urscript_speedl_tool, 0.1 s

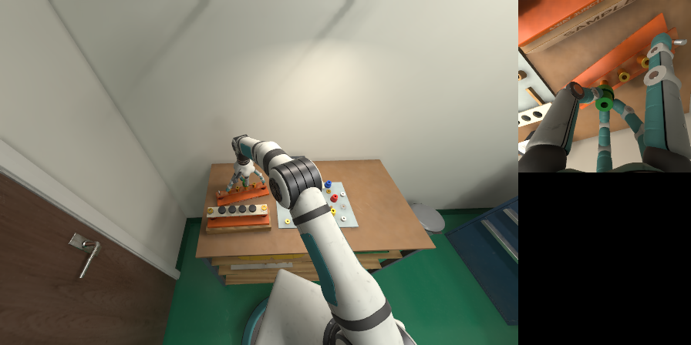R -71 766 594, 0 100 0, -28 0 96, 23, tips 0 -18 146, 98 -32 141, 11 16 146, -12 17 146, -89 -29 145. Base. Camera 1738, 0 76 65, 100 0 0

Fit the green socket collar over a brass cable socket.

speedl(in_tool([0.005, -0.001, 0.031, 0.00, 0.00, 0.00]), a=5)
rq_move(242)
set_thumb([0.000, 0.000, 0.000])
set_index([0.000, 0.000, 0.000])
set_middle([0.000, 0.000, 0.000])
set_ring([0.000, 0.000, 0.000])
set_little([0.000, 0.000, 0.000])
set_base([0.000, 0.000, 0.00])
